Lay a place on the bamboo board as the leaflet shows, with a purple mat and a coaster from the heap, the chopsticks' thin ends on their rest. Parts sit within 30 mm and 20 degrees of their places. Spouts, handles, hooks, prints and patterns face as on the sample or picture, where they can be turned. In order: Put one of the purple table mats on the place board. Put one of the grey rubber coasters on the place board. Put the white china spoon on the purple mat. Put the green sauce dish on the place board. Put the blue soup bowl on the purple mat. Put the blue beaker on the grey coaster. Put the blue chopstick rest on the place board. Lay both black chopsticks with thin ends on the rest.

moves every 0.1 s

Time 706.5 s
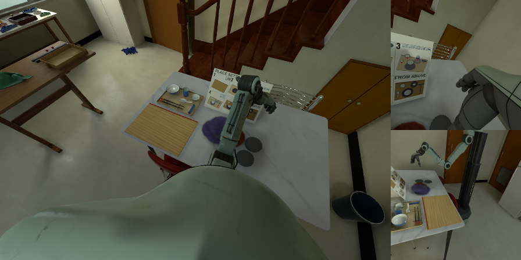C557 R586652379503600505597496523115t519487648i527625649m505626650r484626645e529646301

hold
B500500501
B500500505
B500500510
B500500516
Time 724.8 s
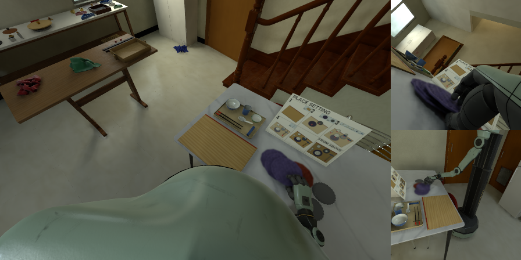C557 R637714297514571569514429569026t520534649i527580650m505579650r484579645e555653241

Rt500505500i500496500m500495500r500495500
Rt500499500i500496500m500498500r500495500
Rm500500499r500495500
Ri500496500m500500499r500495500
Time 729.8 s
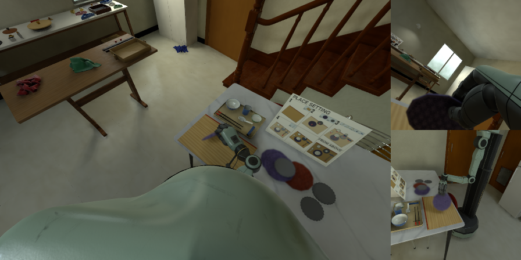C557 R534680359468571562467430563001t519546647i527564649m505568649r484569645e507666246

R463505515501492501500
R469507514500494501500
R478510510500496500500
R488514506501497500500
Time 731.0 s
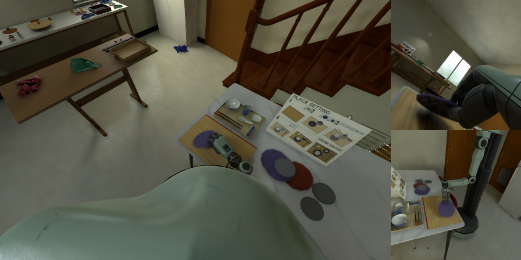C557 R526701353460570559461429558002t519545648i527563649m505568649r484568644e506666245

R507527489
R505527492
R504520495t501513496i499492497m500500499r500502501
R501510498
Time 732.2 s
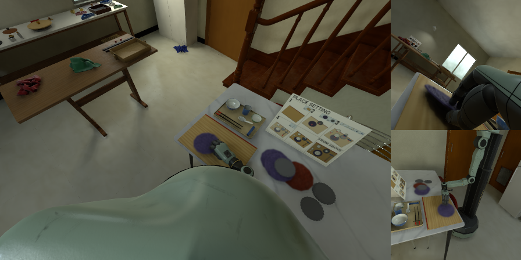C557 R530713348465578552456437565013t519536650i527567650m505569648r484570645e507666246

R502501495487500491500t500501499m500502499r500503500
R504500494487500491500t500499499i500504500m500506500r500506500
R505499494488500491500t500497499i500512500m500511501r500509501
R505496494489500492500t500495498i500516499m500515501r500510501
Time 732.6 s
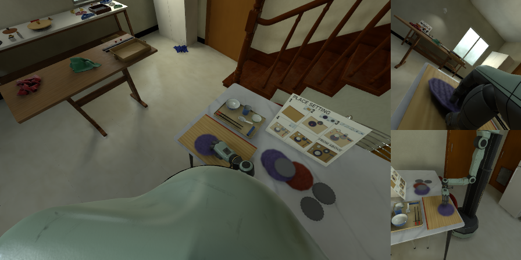C557 R532714345476590536449457575025t519532649i527575650m505578649r484578645e505666244

R504490493489500492500m500509502
R503485495492500494500i500504500m500502501r499503500
R501481498t500501501m500497501
R500479500i500497501m500497500
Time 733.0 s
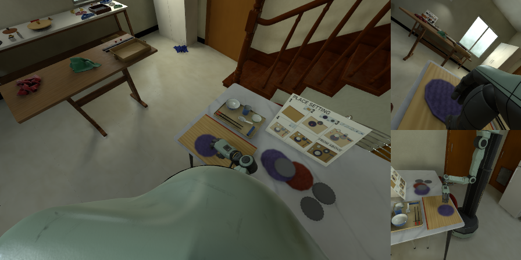C557 R534707343482595527447467578035t519529648i527583649m505583650r484582645e505666244

R500479500
R500484500
R500493500
hold
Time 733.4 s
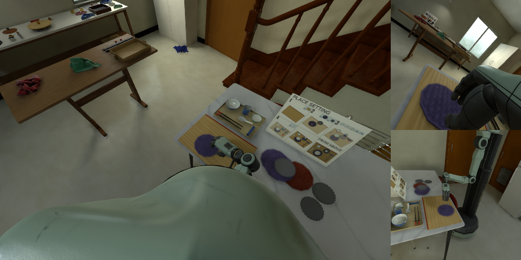C557 R534702343482594527447467578032t519530649i527582650m505582650r483582645e505666244

hold
hold
hold
R500500501
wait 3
R500499500
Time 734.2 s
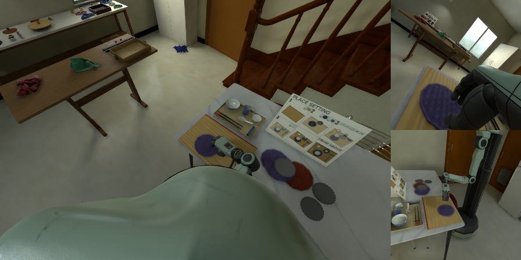C557 R534702343482594527447467578032t519530649i527582650m505582650r483582645e506666245

Re501504502
Re502509502
Re502512502
Re502514503
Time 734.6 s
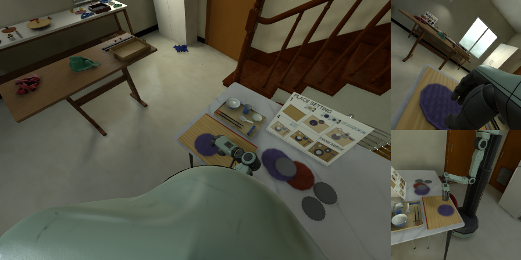C557 R534698343482594527447467578032t519530649i527582650m505582650r483582645e506666245

Re503517503
Re503519503
Re504519504
Re504519504
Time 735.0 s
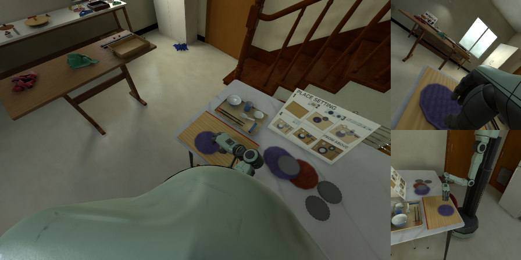C557 R534690343482594527447467578032t519530649i527582650m505582650r483582645e507666246

Re504518504
Re504516505
Re504512504
R500501500e503509503
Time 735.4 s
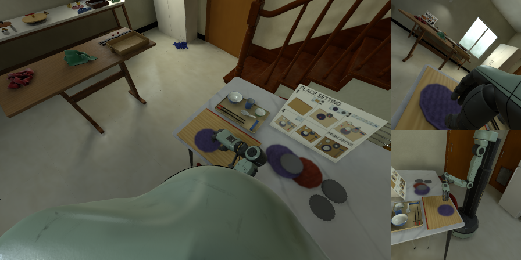C557 R534683343482594527447467578032t519530649i527582650m505582650r483582645e508666248

Re502506502
hold
hold
hold
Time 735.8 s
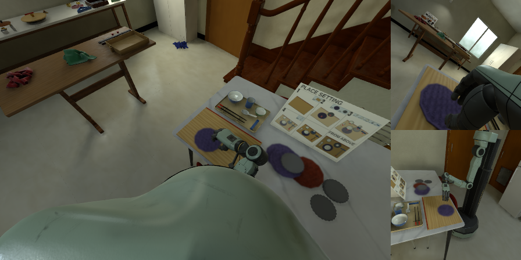C557 R534681343482594527447467578032t519530649i527582650m505582650r483582645e509666248

R503500500499500500500
R515500499498503500500
R528500497496507499500
R539500495495509498500
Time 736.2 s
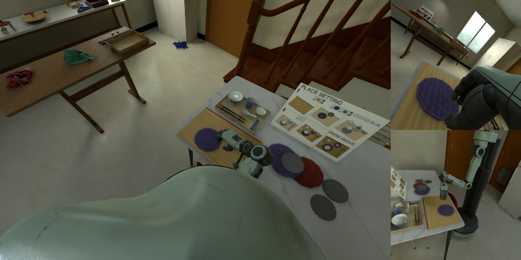C557 R543681342484596525452471583032t519530649i527582650m505582650r483582645e511666250

R545499495494510498500
R547499495493512498500
R549500495493512498500
R549500495493512497500
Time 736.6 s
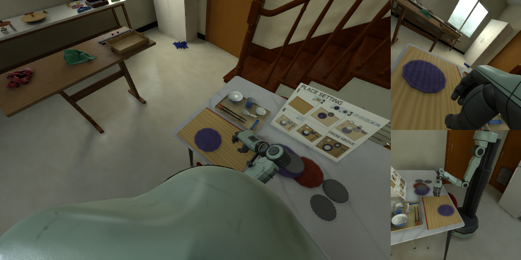C557 R564681339490598517467480592032t519530649i527582650m505582650r483582645e520665255

R550499496493512497500
R550499496493512497500
R549499495493512497500
R549499495493512497500
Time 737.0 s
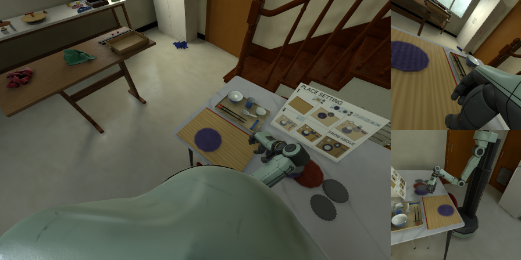C557 R587681336496600508484492598032t519530649i527582650m505582650r483582645e531662261

R550499495493513497500
R549499495493512497500
R549499495493512497500
R550499496493512497500
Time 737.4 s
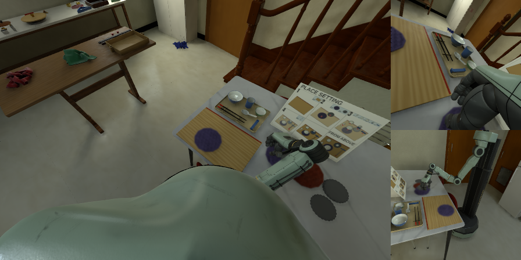C557 R609681333499600497503503600032t519530649i527582650m505582650r483582645e543657265

R550500496494512497500
R548500496494512497500
R545500496494511497500
R541501496494510497500
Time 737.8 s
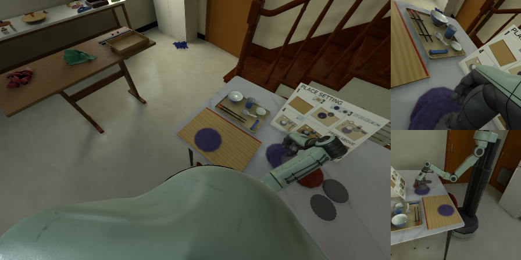C557 R630681331500599488521512597032t519530649i527582650m505582650r483582645e555649270

R536502497495509498500
R528505498496507498500
R520508499497504498500
R510506500499502498500
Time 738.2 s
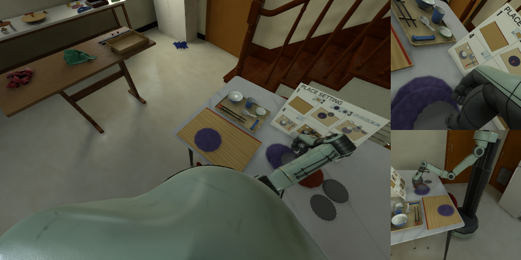C557 R642683329500598482530517594032t519530649i527582650m505582650r483582645e563644273

hold
hold
R500500500
R500502500
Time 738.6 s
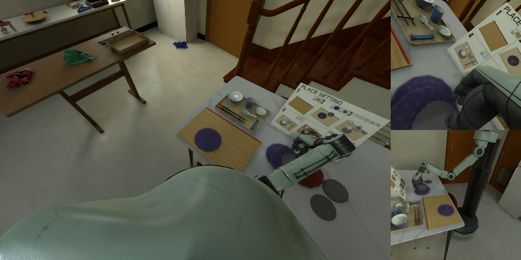C557 R642683329501598483530516594032t519530649i527582650m505582650r483582645e563644273

R500507500
R499513500
R499514500
R500512500
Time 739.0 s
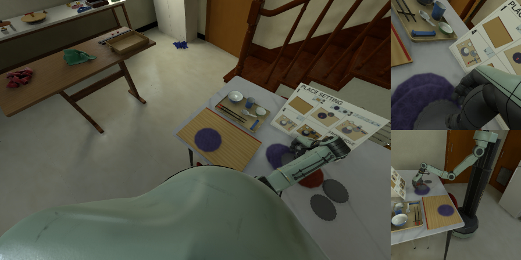C557 R642689329501598482530516594032t519530649i527582650m505582650r483582645e562645272

R500510500
R500508499
R499504496
R498501492
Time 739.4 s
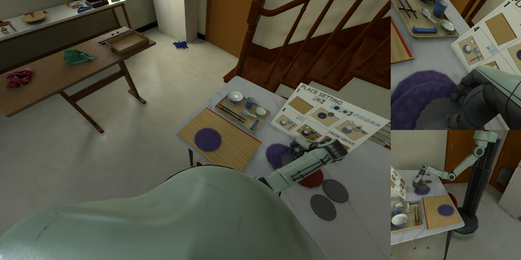C557 R642691328501598483530516594032t519530649i527582650m505582650r483582645e561645271

R497499487
R497499483
R498500483
R498500484
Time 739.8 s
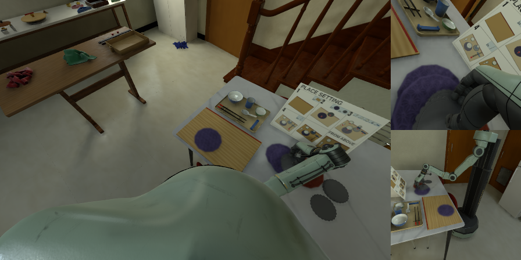C557 R640691321501599483530516594032t519530649i527582650m505582650r483582645e559648268

R498500486
R498500489
R499500494
hold
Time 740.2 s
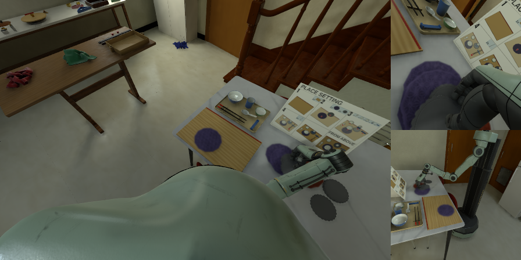C557 R640691317501599483530516594033t519530649i527582650m505582650r483582645e557649266

hold
R500491498502499500500
R499483495506497500500
R499483488511496500500
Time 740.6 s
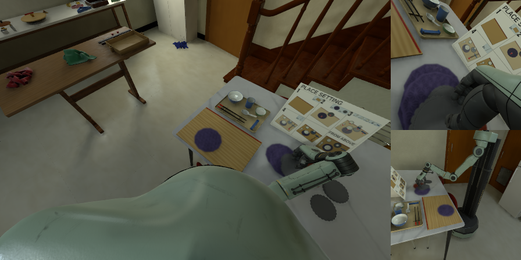C557 R640686316502599489527510596032t519530649i527582650m505582650r483582645e558649264

R499488482515495500500
R498492479517494499500
R498496478517494499500
R499498476516494500500
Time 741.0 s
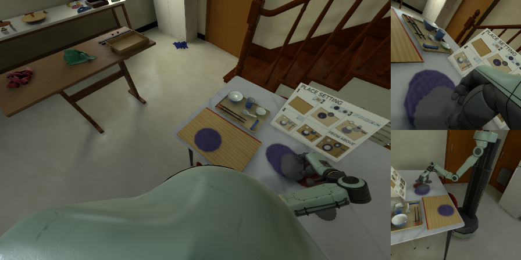C557 R639683308504599515518485597032t519530649i527582650m505582650r483582645e555653255

R499500476516494500500
R499501477517493500500
R498502477517493500500
R498502477516494499500
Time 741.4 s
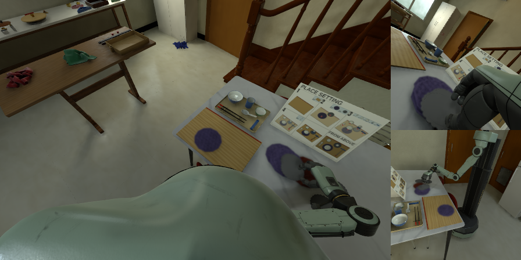C557 R638683298502592540508460591032t519530649i527582650m505582650r483582645e554654246

R499505477516494499500
R499509478516494500500
R499512481516494500500
R500514489514495500500
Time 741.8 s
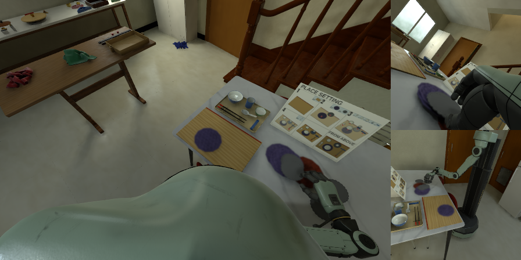C557 R637687290498578562500438578032t519530649i527582650m505582650r483582645e558651240

R500515496512495500500
R499515499509496499500
R499515502504498499500
R499513506501500500500
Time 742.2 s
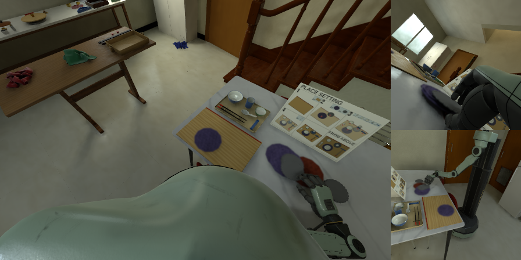C557 R637693291496571571496429570032t519530649i527582650m505582650r483582645e565647238

R499507513
R499503517
R499501516
R499501512
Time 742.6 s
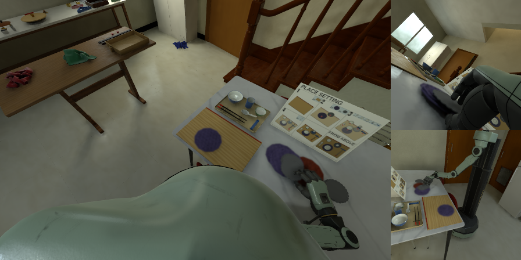C557 R637694297496571570496429571032t519530649i527582650m505582650r483582645e565647240

R499500506
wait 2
Rt500501500i500499500m500499500r500499500
Rt500505500i500496500m500496500r500496500
Rt500506500i500495500m500495500r500495500
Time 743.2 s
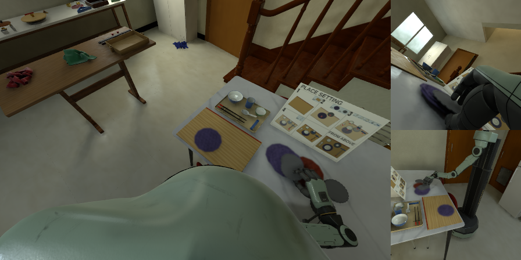C557 R637694298496571570496429571030t519531649i527580650m505581650r483581645e564647241

Rt500506500i500495500m500495500r500495500
Rt500505500i500495500m500495500r500495500
Rt500505500i500495500m500495500r500495500
Rt500501500i500495500m500495500r500495500
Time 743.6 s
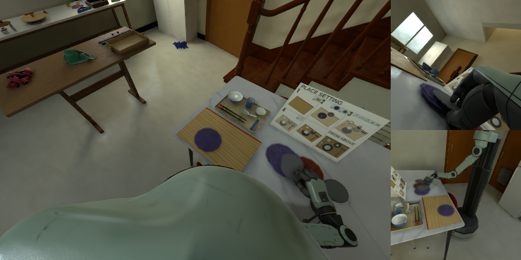C557 R637694298496571570496429571018t520537649i527574650m505574650r483575645e564647241

Rt500499500i500495500m500495500r500495500
Ri500495500m500499500r500495500
Ri500494500r500495500
Ri500494500m500501499r500495500
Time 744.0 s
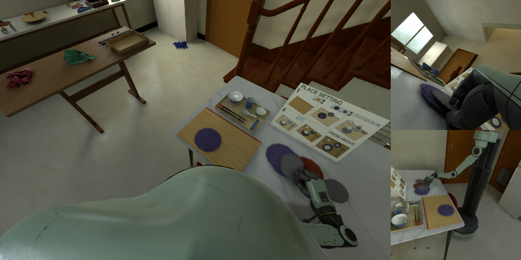C557 R637694298496571571496429571016t519535649i527568650m505572650r483568645e564647241

Rt500505499i500499499m500498499r500495500
Rt501510497i500497498m500497499r500499499
Rt501516496i500496498m500495499r501497499
Rt501516496i500493498
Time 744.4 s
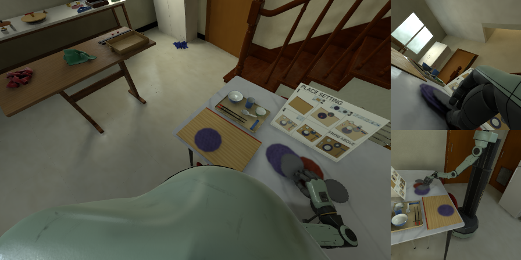C557 R637694298497571571496429570012t520538649i527568650m505571650r483567646e564647241

R500495501t501514496i500493497r501497499
R500487503t501512497i499492497m500495498r500496498
R500478507m500495498r500496498
R499471511t500508498i499491497m500496498
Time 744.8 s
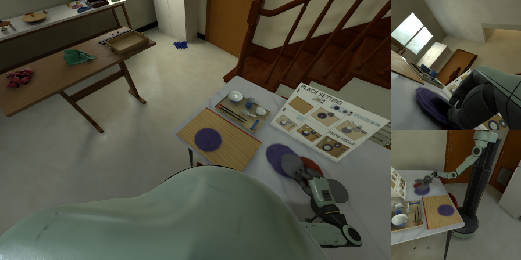C557 R637688300496571571496429571003t520544647i527566649m505568649r484565645e562649242

R498468514
R499467515i500493498m500499500
R499469512
R499472507
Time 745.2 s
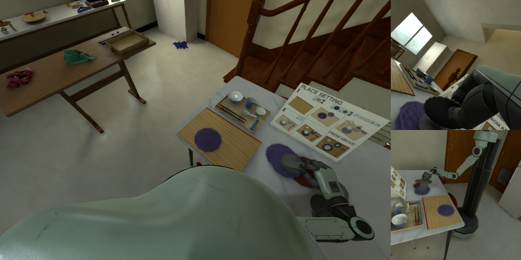C557 R636674305496571570496430571000t520546647i527564649m505566648r484564645e559651244

R500482503i500494498m500499500
R500493501t501505499
Ri500493498
R500500500
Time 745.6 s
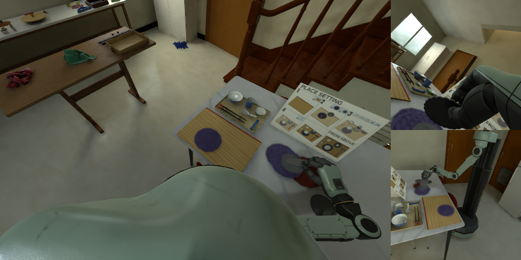C557 R636669306496571570496430571000t520546647i527564649m505565648r484564645e559651244

Rt500506498m500499500r500498499
R493500506
R483501516i499493497
R474502524
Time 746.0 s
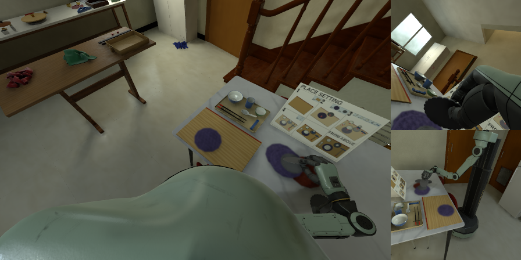C557 R633670310496571570496430571000t520546647i527563650m505565648r484564644e555653246

R468502529m500499500
R465502531
R464502532
R464503533
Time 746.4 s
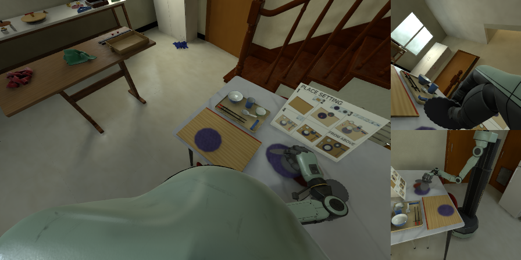C557 R618671323497571570496430571000t520545647i527563649m505564649r484564644e542659250

R463503533
R463502533
R463502533
R463503533
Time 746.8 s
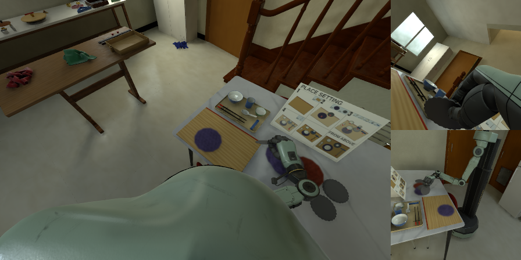C557 R602672339496571570496430571000t520545647i527563649m505564649r484564644e529663252

R463503533
R464502533
R464502533
R463502533t500506499i500493497m500498499
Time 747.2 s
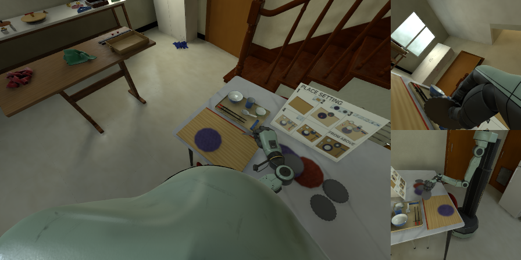C557 R585673354496571570496430571000t520545647i527563649m505564649r484564644e519665252

R464503533
R466504531
R469505527
R474506524
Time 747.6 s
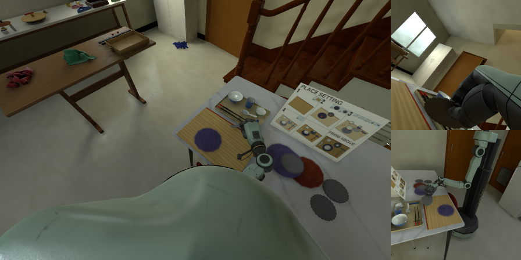C557 R570675367496571570496430571000t519545648i527563649m505564648r484564644e513666251

R479508520
R485511514
R492515507
R497517498
